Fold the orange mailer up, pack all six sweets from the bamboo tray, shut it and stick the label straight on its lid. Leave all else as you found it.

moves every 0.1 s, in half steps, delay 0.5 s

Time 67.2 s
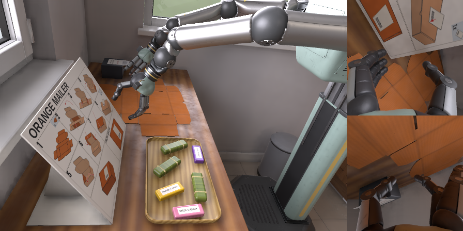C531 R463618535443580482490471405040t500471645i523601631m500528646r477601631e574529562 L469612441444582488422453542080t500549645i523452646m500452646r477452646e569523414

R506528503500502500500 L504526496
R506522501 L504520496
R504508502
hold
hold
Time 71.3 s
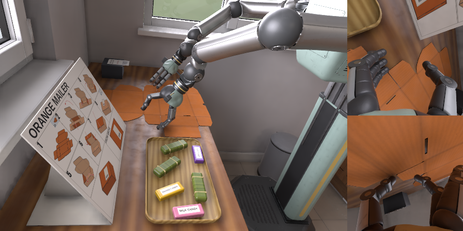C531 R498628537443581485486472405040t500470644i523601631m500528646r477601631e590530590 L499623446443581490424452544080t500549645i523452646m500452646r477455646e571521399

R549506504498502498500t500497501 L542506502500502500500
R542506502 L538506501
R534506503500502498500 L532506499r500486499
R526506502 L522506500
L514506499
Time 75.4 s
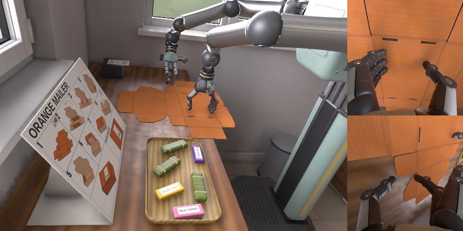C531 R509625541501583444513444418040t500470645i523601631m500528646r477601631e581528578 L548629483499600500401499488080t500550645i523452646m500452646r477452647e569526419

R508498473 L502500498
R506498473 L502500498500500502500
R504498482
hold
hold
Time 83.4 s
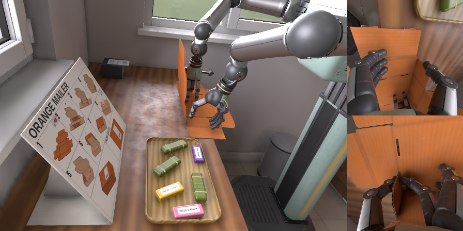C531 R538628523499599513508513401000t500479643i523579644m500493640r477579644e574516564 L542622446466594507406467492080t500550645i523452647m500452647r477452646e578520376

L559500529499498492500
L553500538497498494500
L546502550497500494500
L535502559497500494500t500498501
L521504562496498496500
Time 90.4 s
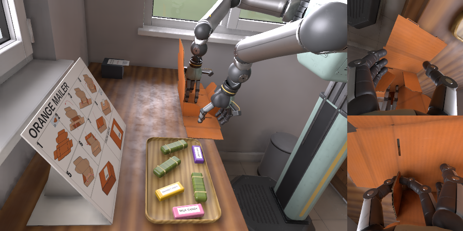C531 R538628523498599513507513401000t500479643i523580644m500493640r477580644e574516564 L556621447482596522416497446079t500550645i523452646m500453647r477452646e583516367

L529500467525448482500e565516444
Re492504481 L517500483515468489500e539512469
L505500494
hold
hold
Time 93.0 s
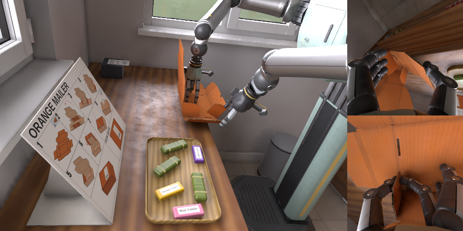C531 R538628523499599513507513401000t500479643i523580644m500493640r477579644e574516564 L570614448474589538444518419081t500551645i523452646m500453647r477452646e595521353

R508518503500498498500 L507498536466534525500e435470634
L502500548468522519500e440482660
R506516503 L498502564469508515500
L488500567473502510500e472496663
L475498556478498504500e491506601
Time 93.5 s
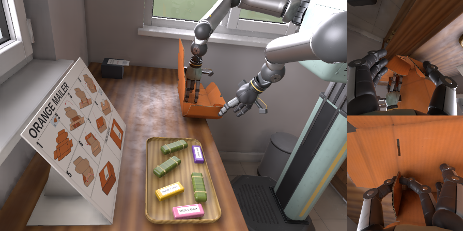C531 R538629523498599512507512401000t500479643i523580644m500493640r477579644e575516565 L573613454463589526418481446079t500550645i523452646m500453647r477452646e580515373

L463500535484500501500
L453502512488506501500
L454500502490514501500
L464498507488520503500t500501500
L475498518488524501500r500502501
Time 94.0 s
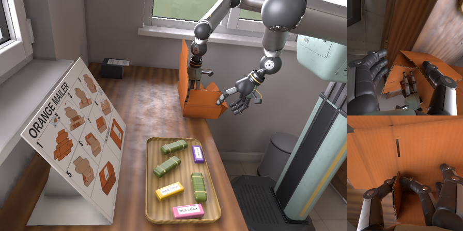C531 R538629523499600510507510401000t500479643i523581643m500493640r477580644e575517566 L570612468453588508416458466078t500549645i523452646m500453647r477452646e570512412

L483502532490524495500t500502500r500503501
L485506537493520485500
L487512537496514474500r500504500
L496510528498516474500t500501500r500504500
L517506513498526476500m500502500r500504500
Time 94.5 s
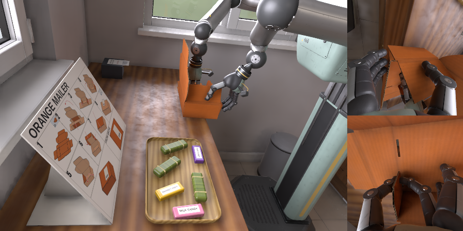C531 R538629523499599510507510401000t500479643i523580644m500493640r477580644e575517566 L560613472453588502413454481078t500548645i523452646m500452647r477450646e570512414

L532504497494538480500r500502500
L539502487495550484500t500498500r500499500
L532500479495558490500t500497500e505486459
L524500474495566494500t500496500
L512500473496570496500t500496500
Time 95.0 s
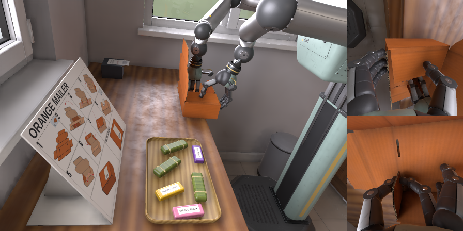C531 R538629523499600510507510401000t500479643i523580644m500493640r477580644e575517566 L558614480469595504405469499082t500551645i523451646m500451647r477453647e569513412

L500502474498572498500t500495500
L488504477502574502500
L480506480504572504500
L483504483502554504500t500496501
L491502491500528502500
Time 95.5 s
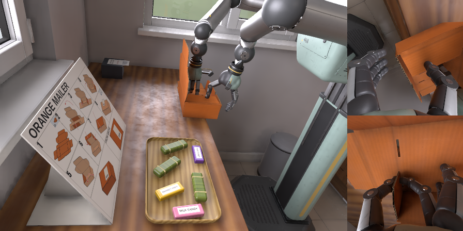C531 R538629523499600510507510401000t500479643i523581644m500493640r477580644e575517566 L566614475482598511416479549082t500552645i523452646m500452647r477453647e571510401

hold
Lt500496500
hold
L492500499500512502500t500496500i500504500m500504500r500503500e500492500
L478502496499532508500t500493500i500507500m500507500r500507500
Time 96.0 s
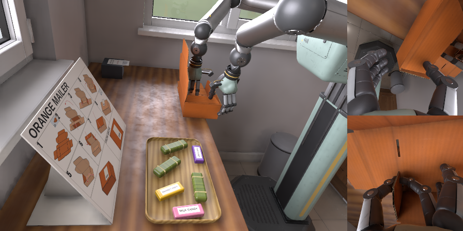C531 R538629523499599510507510401000t500479643i523580644m500493640r477580644e575517566 L563615470490597520458477588080t500550645i523452646m500452647r477453647e573510390

L468502497497546512500t500491500i500510500m500510500r500510500
L466502499499548514500t500490500i500512500m500511500r500512500
L468504503497538514500t500491500i500512500m500512500r500512500
L472506504495518516500t500491500i500512500m500512500r500512500
L478506506494502519500t500489500i500512500m500512500r500512500
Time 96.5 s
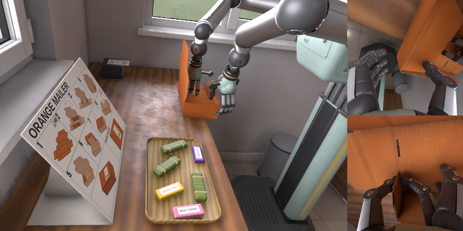C531 R538629523499599510507510401000t500479643i523581644m500493640r477580644e575517566 L561615470490597521465476591077t500548645i523453646m500454647r477453647e574508390

L480508506494498519500t500488500i500505500m500505500r500505500
L476510506494496521500t500488500i500505500m500505500r500505500
L472512506492496521500t500498500i500501500m500501500r500502500
L472514504490496523500t500497499i500502499m500503499r500503499
L472516506488494523500t500499499
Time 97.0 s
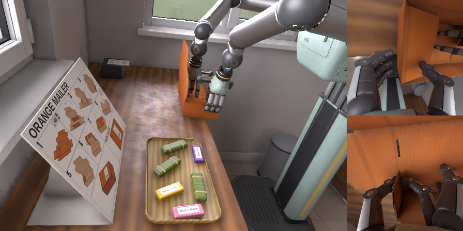C531 R538629523499599510507510401000t500479643i523580644m500493640r477580644e575517566 L553616471484596523499477597051t500538645i523469647m500469647r477470647e573507393

L474516504488494523500t500495498i500504499m500505499r500505499
L472516502488494523500t500495499i500504500
L474516500488492523500
L474514498488490523500t500495500i500504500r500505500
L476514498488492521500
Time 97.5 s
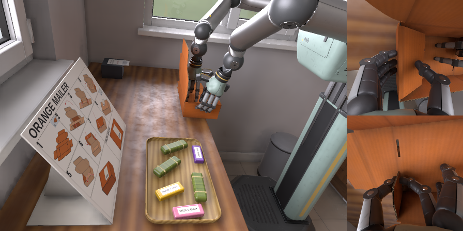C531 R538629523499599510507510401000t500479643i523581644m500493640r477580644e575517566 L546619472465592515501484599039t500532645i523475646m500475646r477475647e571509402

L480514498488492519500t500494499i500504499m500504499r500505499
L484512495489492515500t500493499i500505500m500505500r500506499
L484512497489492515500t500493498i500505499m500506499r500507498
L488510501493494513500t500493498i500505499m500506499
Lt500493499i500506499m500506499r500507499
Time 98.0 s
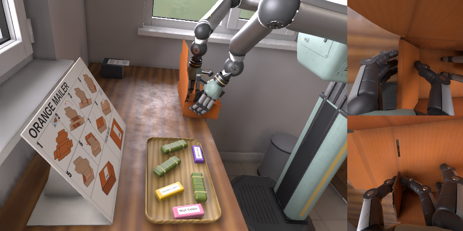C531 R538629523499599510507510401000t500479643i523581644m500493640r477580644e575517566 L538622472446584502497496600033t500528644i523477646m500477646r477477646e570512416

L498502502500498502500t500494499i500506499m500507499r500507499
Lm500505499r500506499
Lt500499501i500503500m500503500r500504500
L498500504t500502501i500501500m500502500r500502500
L498502502t500496499i500505499m500505499r500506498
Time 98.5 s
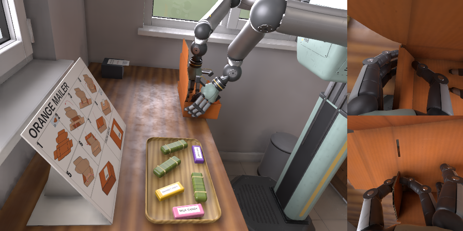C531 R538629523499599510507510401000t500479643i523581644m500493640r477580644e575517566 L534625471437577491492504600024t500523643i523481646m500481646r477481646e570517426

L498504498t500490497i500508498m500508498r500509497
L497504494t500489496i500508497m500509497r500510497
L497502494t500487496i500509497m500510497r500511497e500494500
L497502494t500486495i500509497e500494502
L497500494t500485495e500498496
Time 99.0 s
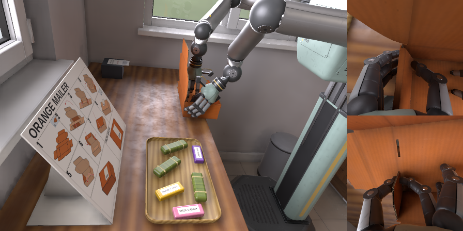C531 R538629523499599510507510401000t500479643i523581644m500493640r477580644e575517566 L534625471436577491491505599022t500522644i523482646m500482646r477482646e570517426

L497500494t500484494i500509497m500509497e499502492
L497500492t500483494r500509497
hold
Lt500481493i500509497m500509497r500510497
L497498494
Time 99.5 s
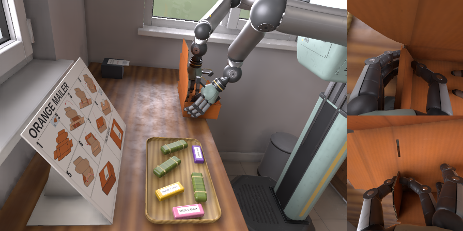C531 R538629523499599510507510401000t500479643i523581643m500493640r477580644e575517566 L534625470436577491491504600018t500521643i523485645m500485645r477485645e570516426

Lt500479492i500510497m500510497
Lt500479491r500511496
hold
Lt500477491i500510496m500511496
L499498492506504501500i500511496m500512496r500512496e497506466
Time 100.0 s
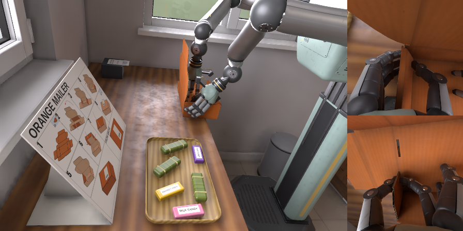C531 R538629523499599510507510401000t500479643i523581643m500493640r477580644e575517566 L534625470436577492491504600018t500521643i523486645m500486645r477486646e570516425

L499494492514510501500e494510428
L497490492518514500500t500480491i500512495m500512495r500513495e497502414
L497486494520516502500e502494411
L500484496518516502500t500484493i500511496m500511496r500512495e504502411
L500484496518514502500e510512407
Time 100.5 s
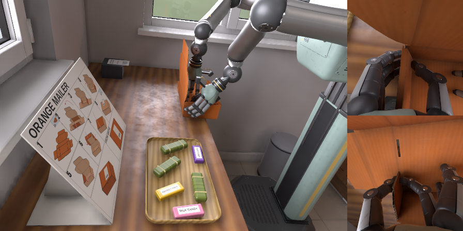C531 R538629523499599510507510401000t500479643i523581643m500493640r477580644e575517566 L534625469436577492492503600013t500519643i523487645m500488645r477488645e570516422

L500486498514510503500t500483492i500510497e510506435
Lt500481491e506500471
hold
hold
L500496504496494502500
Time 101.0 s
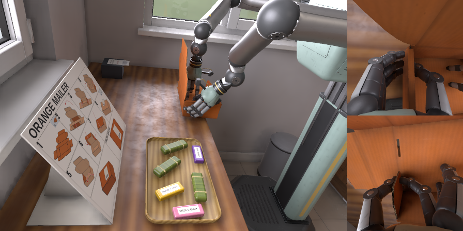C531 R538629523499600509507509401000t500479643i523581643m500493640r477581644e575516567 L534624468436576512505489599005t500514642i523492644m500492644r477491645e570518400

L500502504488488503500t500485493i500507497m500508497r500509497
L501506506484486503500t500489495i500505498m500506498r500507498
L501506508484484503500t500492497i500503499m500505499r500506499
L501508508484484505500t500495499i500503499m500504499r500505499
L503508506486486505500t500497499i500503499m500504499r500504499
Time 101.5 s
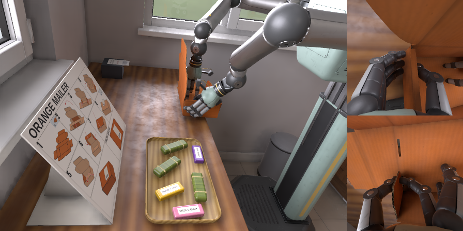C531 R538629523499600509507509401000t500479643i523582643m500493640r477581643e575516567 L534623468436575516507485599005t500515643i523493645m500492645r477492645e571519398

L502510504491490511500t500499500i500502499m500503499r500503499
R506514503504496498500 L500512502495496514500t500501500i500501499m500502499
L496512502497498516500t500502501i500501500r500502500
L494514503499500516500t500503501i500501500m500501500r500502500
L496516500t500501500i500500501r500501500
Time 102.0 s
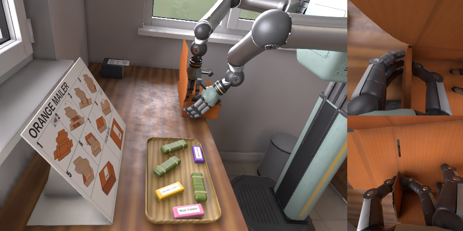C531 R538629523498599510507510401000t500479643i523582643m500493640r477580644e575517566 L533625468432574496494500600005t500514643i523491646m500491646r477491646e569526415

Lm500501500
L498516500499498510500t500499501i500497500m500497500r500497500
L498516500i500496500m500496500r500497500
Lr500497500
L498516498
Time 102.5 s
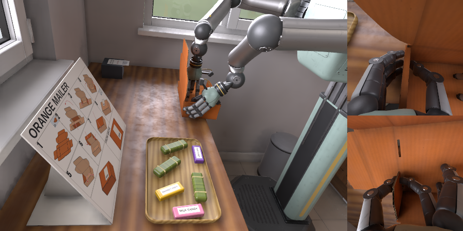C531 R538629523498600510507510401000t500479643i523582643m500493640r477580644e575517566 L533625469426567493492502600009t500516644i523490646m500490646r477489647e569528419

Li500499500m500499500
R500500500500500500500 L500500500500500500500i500501500m500501500r500501500
Lm500501500
hold
hold
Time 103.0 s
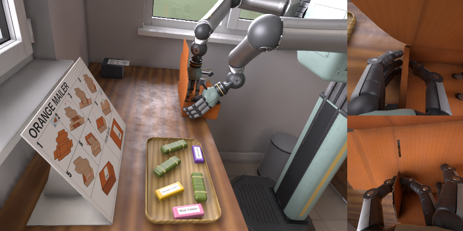C531 R538629523498600510507510401000t500479643i523582643m500493640r477580644e575517566 L533625469427568494493501600012t500516645i523486647m500486647r477486647e569528419

hold
R506510503506498499500 L504510496497496508500
R508516505508496497500 L503518494497496514500r500501499
R508516505 L505518494
R508516503506498497500 L505520494499498508500
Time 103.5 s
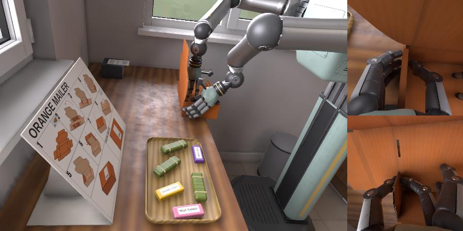C531 R538629523498600509507509401000t500479643i523581644m500493640r477580644e575517567 L532625469428569494493501600012t500516645i523486647m500486647r477486647e569527418

R508516503
hold
Lt500502500i500498500m500498500r500498500
L503510494497500512500t500505500i500495500m500495500r500494500
L503504494499502508500t500508500i500491500m500491500r500491500
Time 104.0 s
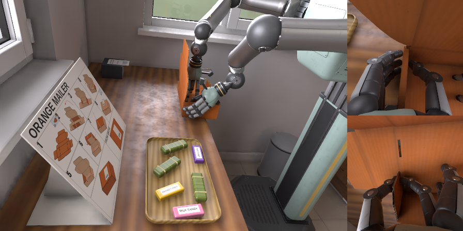C531 R538629523498600510508510401000t500479643i523582643m500493640r477581643e575517566 L532625469426567492492502600011t500516645i523487647m500486647r477487646e569529420

L506496496498500504500t500511500i500489500m500489500r500489500
L510488495500500498500t500511500i500489500m500490500r500490500
L514474497503504488500m500493500
L518462496506506479500
L526448498508504473500
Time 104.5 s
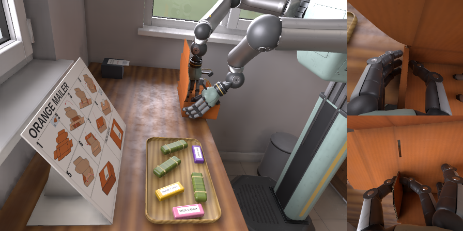C531 R538629523498600509508509401000t500479643i523582643m500493640r477581643e575517567 L532625469427568492492502600016t500518645i523484647m500484647r477484646e569528419

L534440499509502467500e504436451
L536436495515494461500e509426445
L533438489522484458500e515444422
L522448478531474459500e520474406
L511462469535464461500
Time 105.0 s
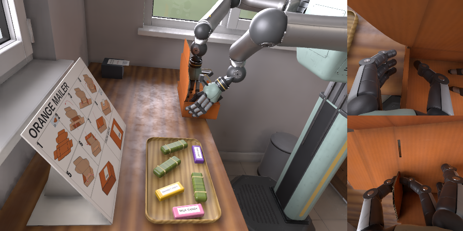C531 R538629523498600509508509401000t500479643i523582643m500493640r477581643e575517567 L536619468436577496494501600039t500529645i523472647m500473647r477473646e569520411

L499474462539456463500
L492482457539452465500e535536397
L492484455539450465500e540544404
L490484455539448465500e544540410
L490484455541448464500e551534415
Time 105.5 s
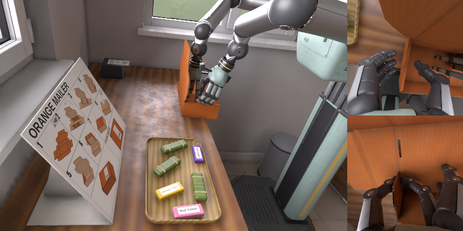C531 R538629523498600509508509401000t500479643i523582643m500493640r477581643e575517567 L544605465466594507478485596040t500530645i523472647m500472647r477472646e574509390

L488486455541450464500
L484488455539452465500
L470488456539452465500
L447490462537456467500
L419490469537460469500
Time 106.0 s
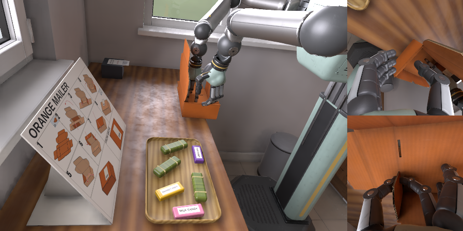C531 R538629523498600509508509401000t500479643i523582643m500493640r477581643e575517567 L543600454489594532430470565040t500530645i523472647m500472647r477472646e585518364

L399492473536464471500
L398494485532470475500
L431496518523480484500
L476498548509492493500
L513498553e491504515
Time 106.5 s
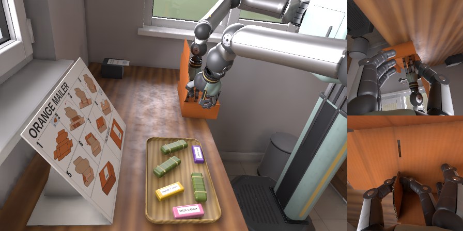C531 R538629523498600509508509401000t500479643i523582643m500493640r477581644e576517567 L533596444497578562403483516040t500530645i523472647m500472647r477472646e595528353

L536500541
L550502526
L558500521
L555500531r500499501
L546498544
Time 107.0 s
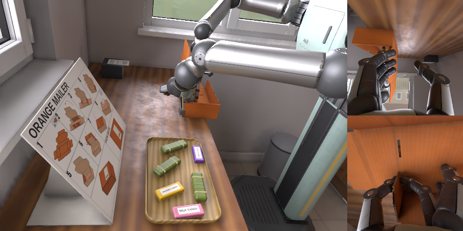C531 R538629523498600509508509401000t500479643i523582643m500493640r477581643e576517567 L516595448496564576400499495040t500530645i523472647m500472647r477472646e589533361

L537498555r500498501
L525500560500498500500
L509500561
L499498560
L489498553r500497501
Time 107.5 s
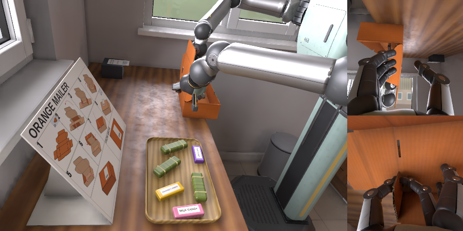C531 R538629523498600509508509401000t500479643i523582643m500493640r477580644e575517567 L528595454495564576400499495040t500530645i523472647m500472647r477473646e594535356

L482500546
L486500527
hold
hold
hold
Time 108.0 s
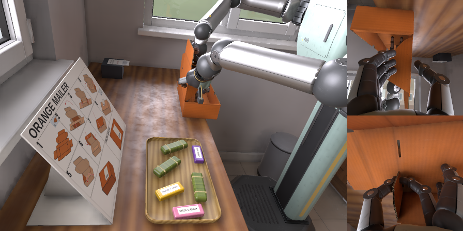C531 R538629523498600509508509401000t500479643i523582643m500493640r477581644e575517567 L532595470495564576400499494040t500530645i523472647m500472647r477472647e588538362

Lr500501499
Lr500502499
L500500504
L501500506
Lr500502500
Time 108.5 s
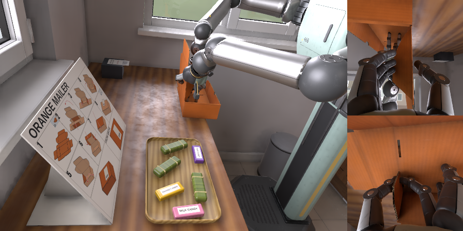C531 R538629523498600509508509401000t500479643i523582643m500493640r477581643e575517567 L529595474495564576400499494040t500530645i523472647m500472647r477470647e586538365

hold
hold
L498498502t500497500i500504500m500503500r500499500
L496500504t500493500i500507500m500507500
L496500504t500490500i500510500m500510500
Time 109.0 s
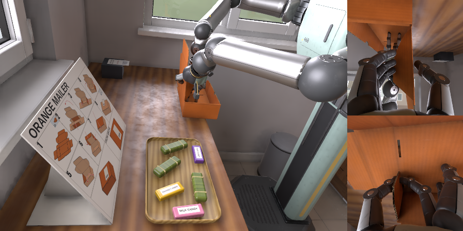C531 R538629523498600509508509401000t500479643i523582643m500493640r477581643e575517567 L529595475495564576400499494040t500530645i523472647m500472647r477471646e586538366

L496500504t500488500i500512500m500512500
L496500504t500497500i500501500m500501500r500502500
L495500506t500498499i500500499m500500499r500503500
L495500506t500497498i500501499m500503498r500507499
Lt500494498i500504499m500505499r500508499
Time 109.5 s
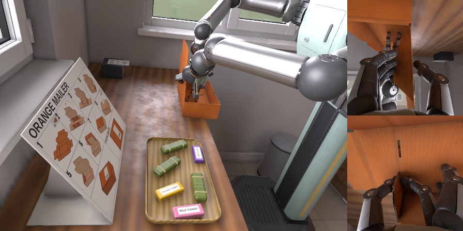C531 R538629523498600509508509401000t500479643i523582643m500493640r477581643e575517567 L529595475495564576400499494030t500525645i523477647m500477647r477470647e586538366

L498498502
hold
Lt500496499i500502500m500504499
Lt500495499i500502500m500505499r500503500
Lt500495498i500502499r500504499
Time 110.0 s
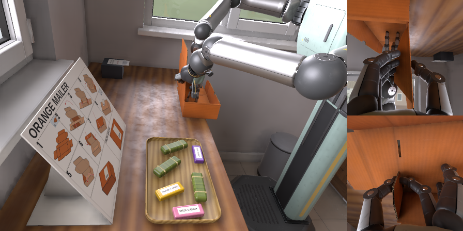C531 R538629523498600509508509401000t500479643i523582643m500493640r477581643e575517567 L527595476495564576400499494020t500519644i523483646m500481646r477474646e585538368

Lt500494498i500503499m500506498
Lt500493498i500503499m500506498r500505499
Lt500493498m500507498
Lt500493498i500503500m500507498
Lt500492497i500503499m500508497r500504499
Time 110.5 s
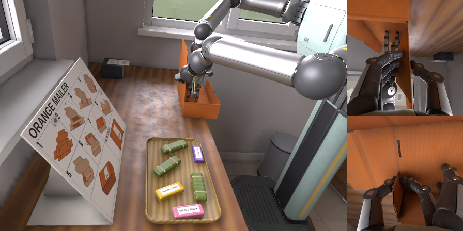C531 R538629523498600509508509401000t500479643i523582643m500493640r477581643e575517567 L527595476495565576400499494015t500516644i523486646m500483646r477477646e584538368

Lt500492497i500504499m500508498r500505499
L502496498t500492497i500504499m500508498r500505499
Lt500491497i500505499m500508498r500505500
Lt500491496i500506498m500508497r500504499
Lt500490496i500507498m500508497r500504499
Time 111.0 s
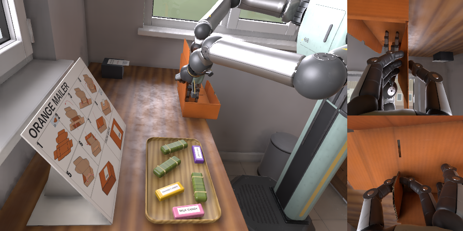C531 R538629523498600509508509401000t500479643i523582643m500493640r477581643e575517567 L527595476495564576400499494008t500512643i523489645m500486646r477482645e584538368

Lt500489495i500508497m500509496r500504498
L504498496t500494498i500504499m500505499r500502500
L505498490t500501500i500499500m500499500r500499500
L507498483
L508500479i500498500m500499500r500498500
L508500477t500500499m500499500
L510500473t500500499i500498500m500499500r500499500
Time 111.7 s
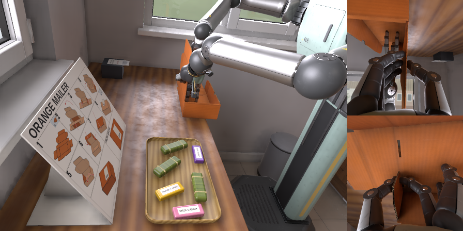C531 R538629523498600509508509401000t500479643i523582643m500493640r477581643e575517567 L527595476495565576400499494003t500509643i523491645m500489646r477487645e585538368

L511500467t500504499i500494500m500495500r500497500
L511500459t500510500i500489501m500490500r500491500
L508500455t500516500i500486501m500487500r500485500
L508500453t500514502i500488501m500489501r500487501
R508512503 L518500454496500500500t500509501i500492500r500494501
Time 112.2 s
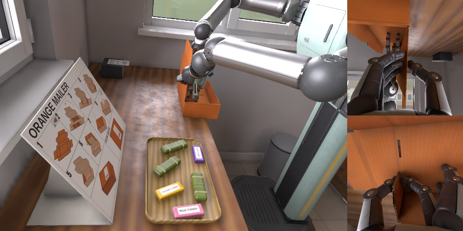C531 R538629523498600509508509401000t500479643i523582643m500493640r477581643e575517567 L529595472494564576400498494008t500513644i523489646m500487646r477483646e588538364

R508508503504498498500 L533498463488500501500m500496500r500500501
R508504505498498498500 L552500479478500502500i500498500m500498500e514474481
R508502505494500499500 L574504498464498503500r500503500e499464494
R506502505492500499500 L585504513456498506500
R504500506492498497500 L588506519453498508500
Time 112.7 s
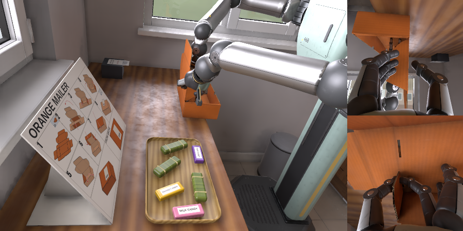C531 R538629523498600509508509401000t500479643i523582643m500493640r477581643e575517567 L531595460494565576400498494035t500527644i523475647m500475646r477469646e594536355

R502500504494498497500 L567506514462498505500
L529502506482500502500
L506500501
R502502498500502500500
L502498500500500500500
